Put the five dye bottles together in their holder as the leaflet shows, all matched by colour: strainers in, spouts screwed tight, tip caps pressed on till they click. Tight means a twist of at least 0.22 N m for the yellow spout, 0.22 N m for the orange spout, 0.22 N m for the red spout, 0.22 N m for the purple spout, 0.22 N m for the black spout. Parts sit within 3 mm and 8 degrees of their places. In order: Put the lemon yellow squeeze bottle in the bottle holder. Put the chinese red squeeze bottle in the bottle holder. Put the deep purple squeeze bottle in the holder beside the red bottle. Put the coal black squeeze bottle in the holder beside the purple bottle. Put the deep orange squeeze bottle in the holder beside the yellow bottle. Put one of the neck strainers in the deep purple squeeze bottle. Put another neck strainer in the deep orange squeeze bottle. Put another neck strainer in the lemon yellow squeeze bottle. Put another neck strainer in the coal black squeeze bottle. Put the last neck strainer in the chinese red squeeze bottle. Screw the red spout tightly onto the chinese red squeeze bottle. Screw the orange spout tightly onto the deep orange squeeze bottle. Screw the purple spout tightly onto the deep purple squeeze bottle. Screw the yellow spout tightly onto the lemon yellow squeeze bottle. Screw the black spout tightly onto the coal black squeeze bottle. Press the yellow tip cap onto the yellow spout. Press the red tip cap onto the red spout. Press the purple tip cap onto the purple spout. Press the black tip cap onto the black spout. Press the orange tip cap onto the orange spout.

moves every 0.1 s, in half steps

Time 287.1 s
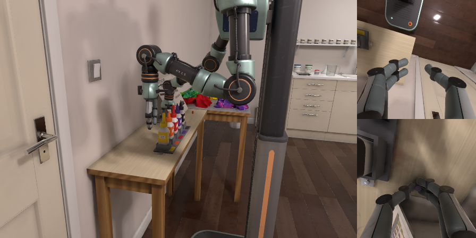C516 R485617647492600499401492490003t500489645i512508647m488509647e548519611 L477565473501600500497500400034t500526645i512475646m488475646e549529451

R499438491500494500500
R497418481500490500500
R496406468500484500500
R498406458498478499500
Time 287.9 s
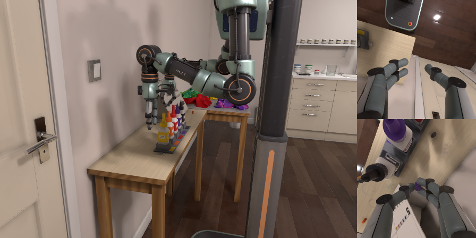C516 R486583631492600497408491462003t500489645i512508647m488509647e568522611 L477565473501600500497500400034t500526645i512475646m488475646e549529451

R551444433498470499500
R557456433498474499500
R554472440497480501500
R543484451498486499500
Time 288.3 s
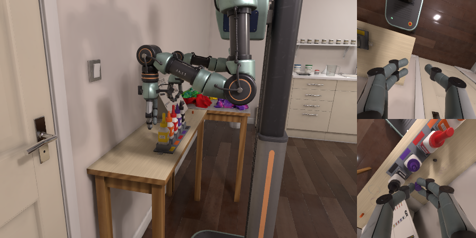C516 R498573617492600494417490445003t500489645i512508647m488509647e581522610 L477565473500600500497500400034t500526645i512475646m488475646e549529451

R529490467498492499500
R518494479
R509498489
hold
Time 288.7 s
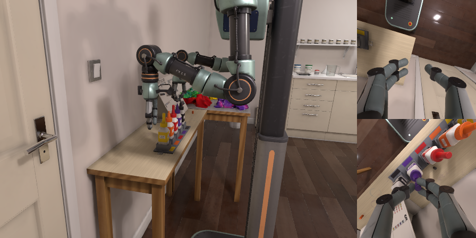C516 R502572612493600494419490442003t500489645i512508647m488509647e585522608 L477565473501600500497500400034t500526645i512475646m488475646e549529451

R503498497
hold
R503498499500498500500
hold
R501498498500500500500
